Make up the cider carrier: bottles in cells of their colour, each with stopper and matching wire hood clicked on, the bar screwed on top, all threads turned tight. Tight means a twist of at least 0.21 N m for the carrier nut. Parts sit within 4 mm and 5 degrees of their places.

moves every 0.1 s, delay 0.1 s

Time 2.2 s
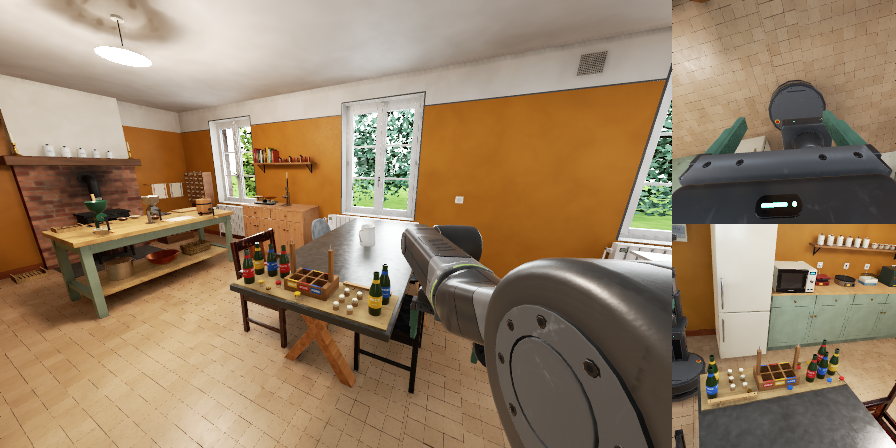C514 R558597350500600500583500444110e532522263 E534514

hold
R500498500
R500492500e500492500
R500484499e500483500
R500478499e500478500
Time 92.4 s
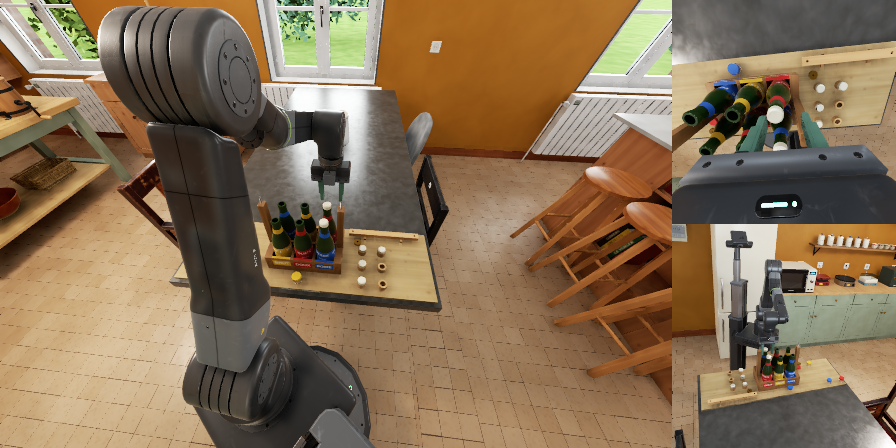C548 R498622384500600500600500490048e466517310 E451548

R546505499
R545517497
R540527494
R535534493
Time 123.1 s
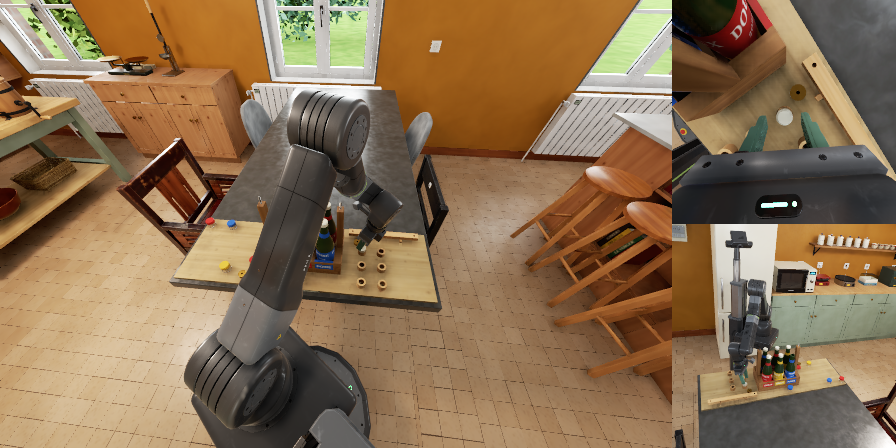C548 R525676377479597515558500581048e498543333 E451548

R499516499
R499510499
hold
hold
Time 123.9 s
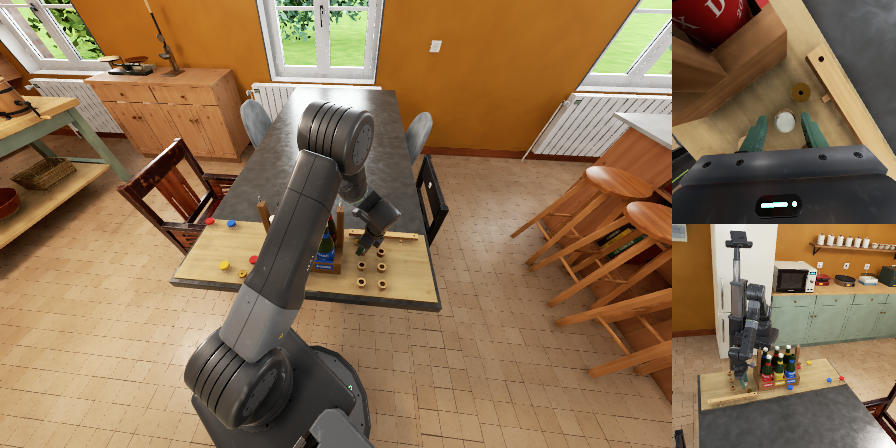C548 R525682377479597515558500581047e500546335 E451548

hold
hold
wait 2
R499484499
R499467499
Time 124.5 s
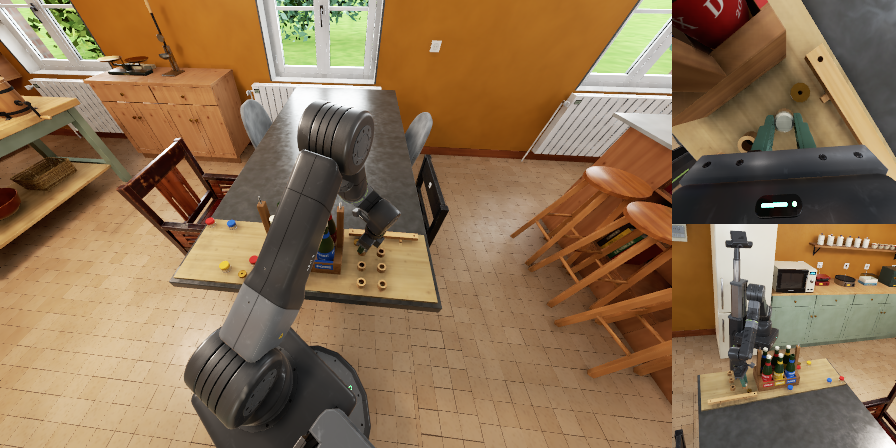C548 R525681377479597515558500581027e499544334 E451548

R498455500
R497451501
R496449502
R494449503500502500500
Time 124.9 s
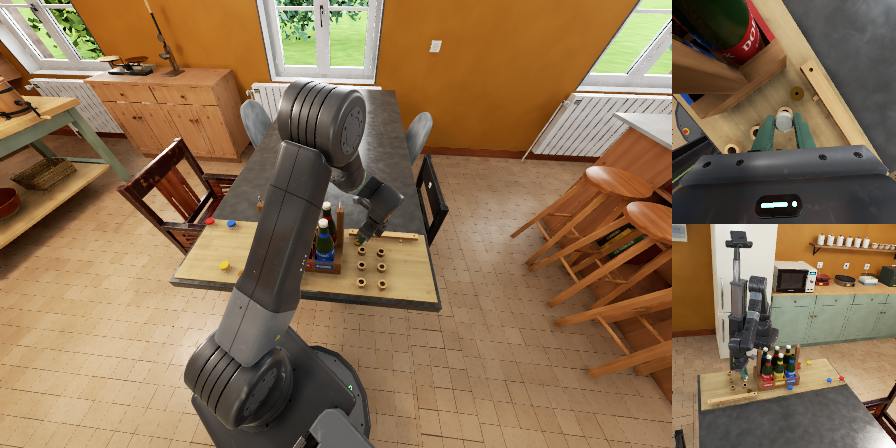C548 R525664377479597515558500581027e494535327 E451548

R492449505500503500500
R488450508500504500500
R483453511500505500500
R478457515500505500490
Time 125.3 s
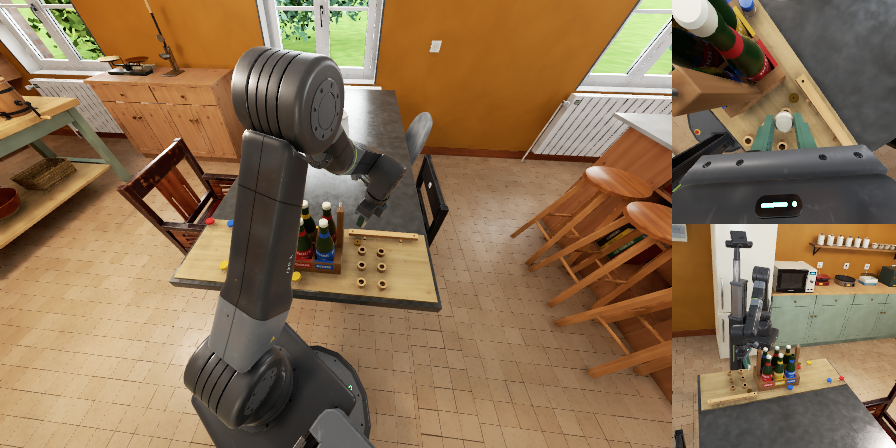C548 R520639380480597516563499578027e483523314 E451548

R472463519500505501490
R466468521500505501490
R461472519500505500500
R458474515500505500500
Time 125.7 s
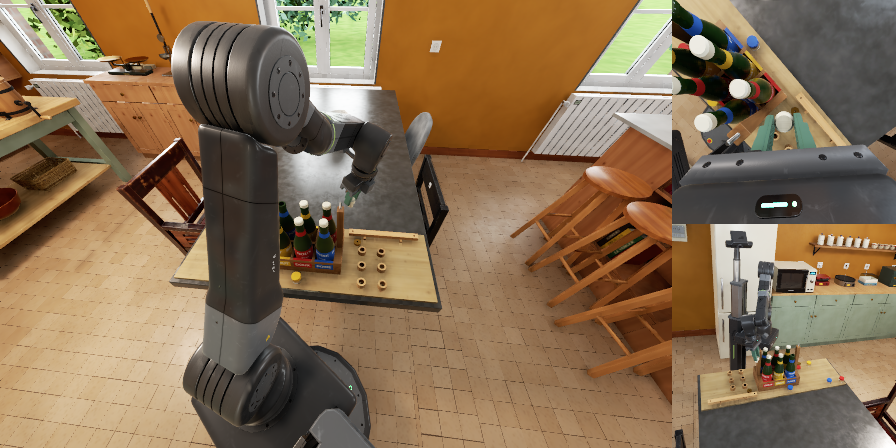C548 R508624388481597518568500573027e474519310 E451548

R455477510500505500500
R453481505500505500500
R451486500500504501500
R450490497500504501500
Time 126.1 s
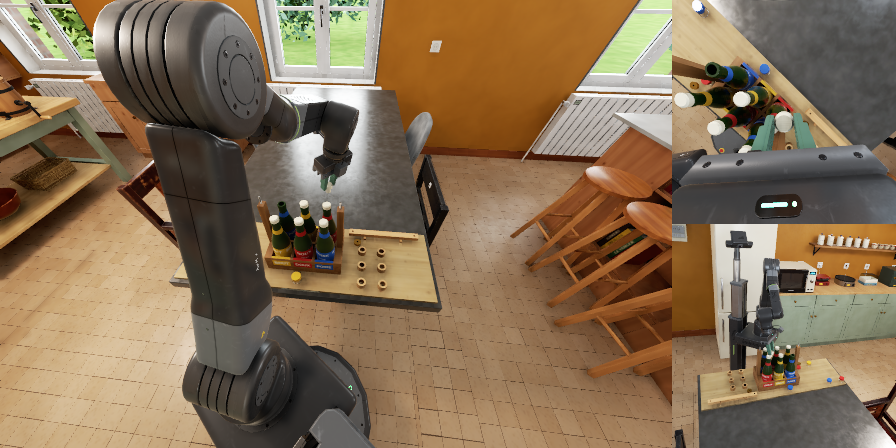C548 R490615392483597519573500568027e466516305 E451548

R449495495501504500500
R449501493501503500500
R451507491
R455512491
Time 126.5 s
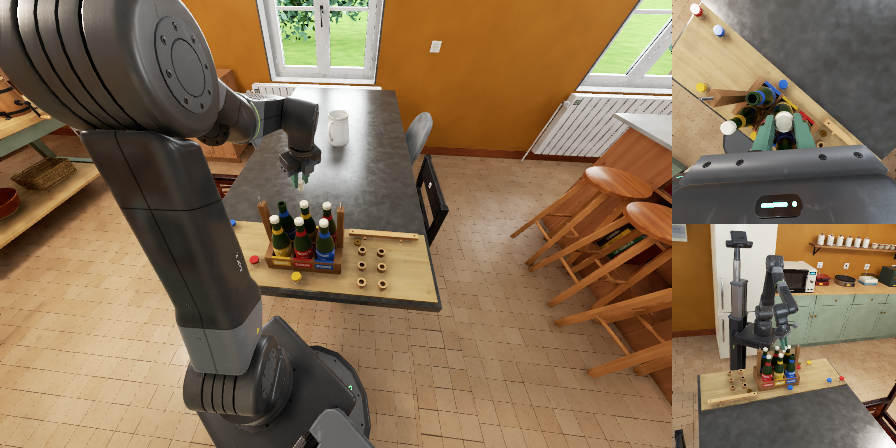C548 R466614390484597520577499563026e457512298 E451548

R467516492
R481517495
R492511497
hold
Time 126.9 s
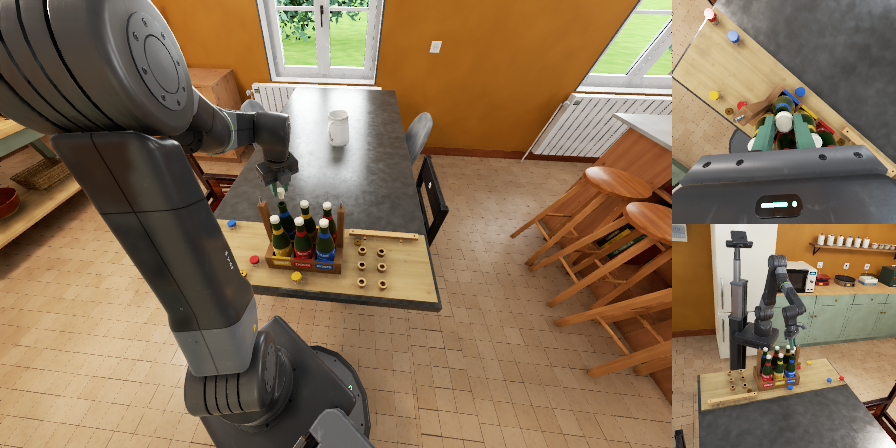C548 R454620388484597520577499564026e454513298 E451548

hold
hold
R500508499
R500517499
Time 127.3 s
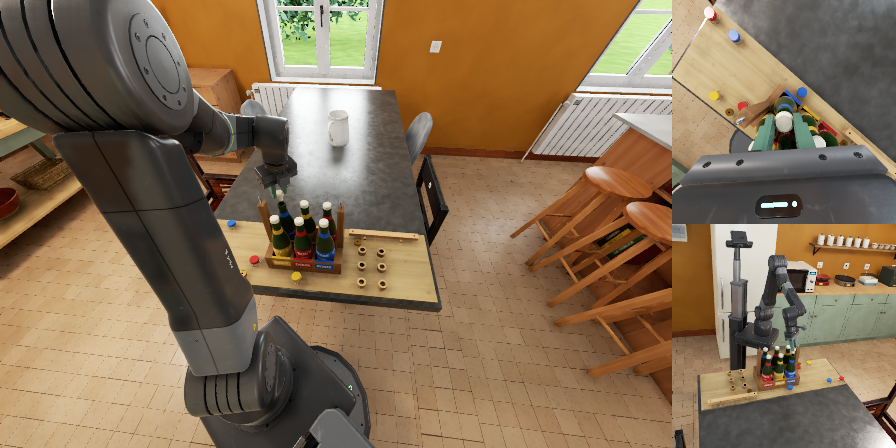C548 R453622387484597520577500564026e454513299 E451548

R500521499
R500521498
R500518498
R500515499
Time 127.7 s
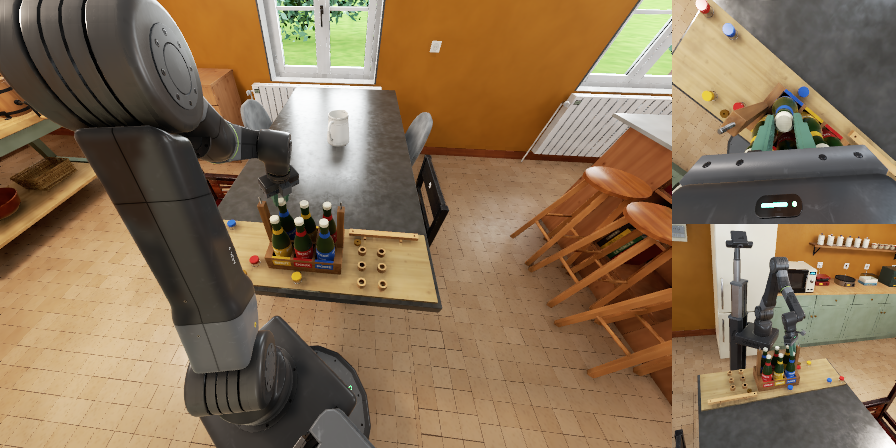C548 R453630387483596521577500564026e454515304 E451548

R500513498499500500500
hold
hold
R500504498
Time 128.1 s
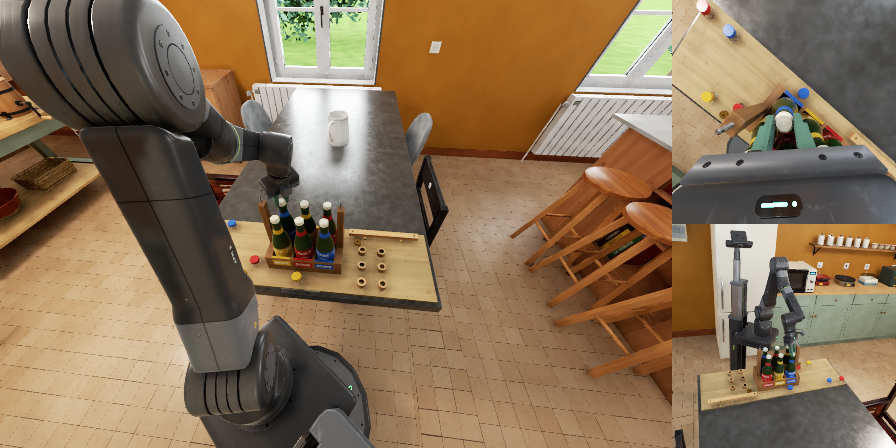C548 R453630388483596522577499564026e454515305 E451548

R500496498
R500495499
R500495499
hold
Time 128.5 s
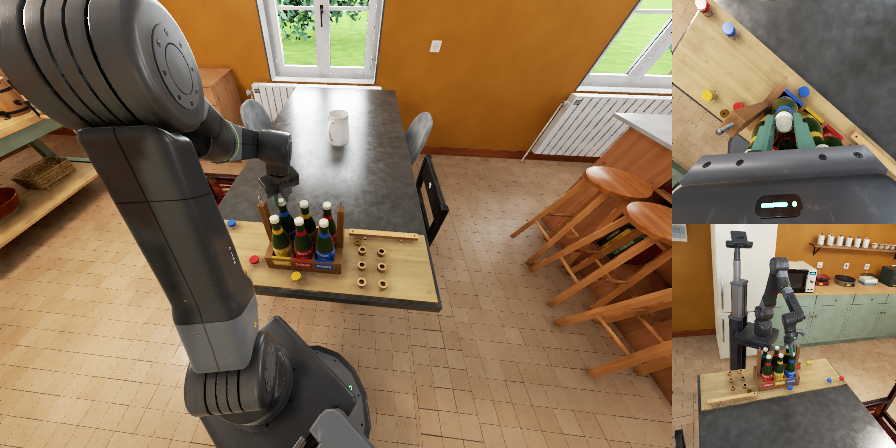C548 R453630387484597520577500564026e454515304 E451548

hold
R500496498
hold
hold
R500499499
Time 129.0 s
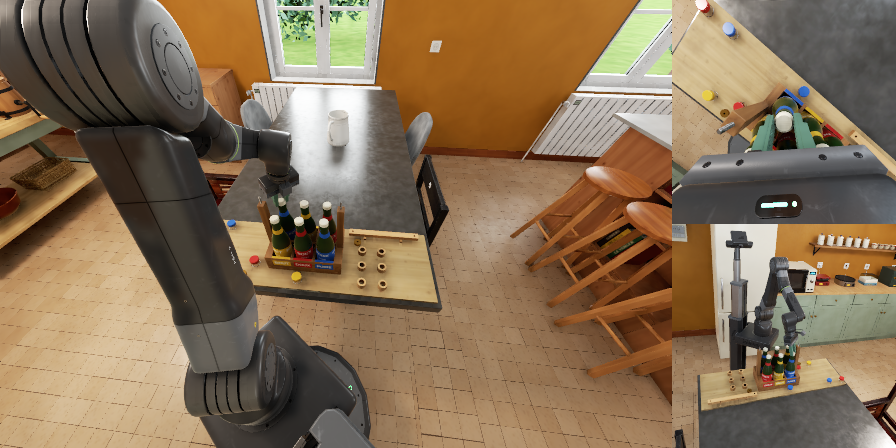C548 R453630387484597520577500564026e454515303 E451548

R500501499500500500522
hold
hold
hold
